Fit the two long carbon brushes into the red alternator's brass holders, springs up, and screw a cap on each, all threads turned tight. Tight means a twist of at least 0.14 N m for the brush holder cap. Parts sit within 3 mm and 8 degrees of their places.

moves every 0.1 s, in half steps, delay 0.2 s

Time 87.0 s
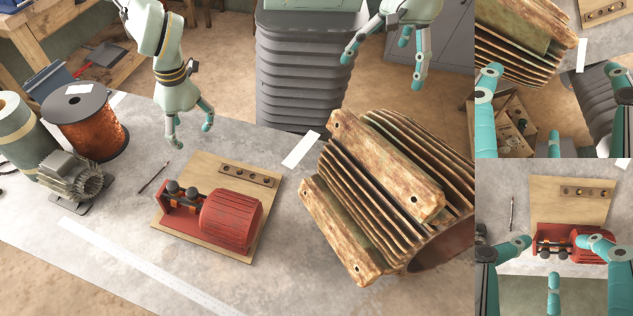C552 R465621365500600501566501425069t500457647i537521646m463522646e431549426 L572587376500600500401500517142t500582647i571459647m429459647e641539388

hold
hold
hold
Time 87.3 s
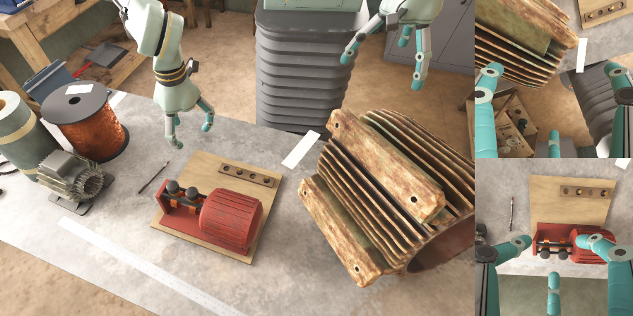C552 R465621365500600501566501425069t500457647i537521646m463522646e431549426 L572587376500600500401500517142t500582647i571459647m429459647e641539388

R502498503
done
